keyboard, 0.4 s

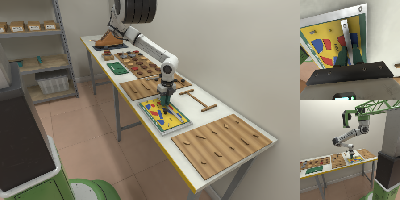R 113 567 797, 0 100 0, 87 0 49, 20. Base. Camera 1450, 3 57 82, 100 -5 0

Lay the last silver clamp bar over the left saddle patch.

> r4 z9
